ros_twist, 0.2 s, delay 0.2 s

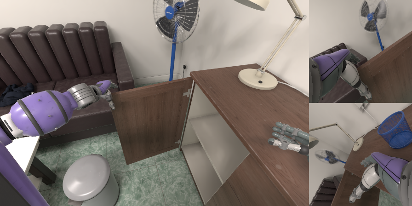R 550 -108 890, 22 96 -16, 91 -26 -31, 96, tips 15 -12 123, 21 106 124, 4 106 125, -13 107 122. L 542 495 756, 40 1 -91, -77 -54 -35, 96, tips 15 12 123, 21 -106 124, 4 -106 125, -13 -107 122. Camera 186 44 1207, 63 39 -67, 53 -85 0

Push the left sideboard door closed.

right_twist: {linear: {x: 0.000, y: -0.001, z: 0.000}, angular: {x: 0.00, y: 0.00, z: 0.00}}
right_gripper: {position: 0.096}
right_thumb: {thumb_x: 0.000, thumb_y: 0.000, thumb_z: 0.000}
right_index: {index_x: 0.000, index_y: 0.000, index_z: 0.000}
right_middle: {middle_x: 0.000, middle_y: 0.000, middle_z: 0.000}
right_ring: {ring_x: 0.000, ring_y: 0.000, ring_z: 0.000}
left_twist: {linear: {x: -0.002, y: -0.006, z: -0.016}, angular: {x: 0.00, y: 0.00, z: 0.00}}
left_gripper: {position: 0.096}
left_thumb: {thumb_x: 0.000, thumb_y: 0.000, thumb_z: 0.000}
left_index: {index_x: 0.000, index_y: 0.000, index_z: 0.000}
left_middle: {middle_x: 0.000, middle_y: 0.000, middle_z: 0.000}
left_ring: {ring_x: 0.000, ring_y: 0.000, ring_z: 0.000}
